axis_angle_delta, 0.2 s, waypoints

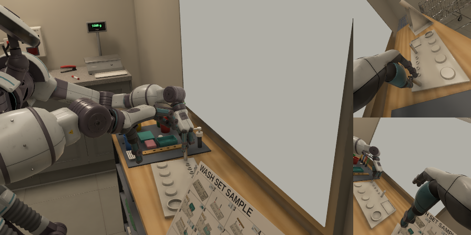R 568 -373 349, 39 25 -88, 75 46 47, 119, tips 21 -14 152, 30 130 154, 6 130 155. L 746 82 86, 2 -2 -100, -27 96 -3, 0, tips 8 -48 154, 36 -70 155, 9 -55 87. Base. Camera 488 -1261 762, 16 92 -36, 98 -19 -5

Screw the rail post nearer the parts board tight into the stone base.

right position: 0.0 0.0 0.0; thumb: 0.0 0.0 0.0; index: 0.0 0.0 0.0; middle: 0.0 0.0 0.0
left position: 0.1 0.0 -0.1; thumb: 0.0 0.4 -0.1; index: 0.1 -0.4 -0.1; middle: 0.0 0.0 -0.1
base: 0.0 0.0 0.0
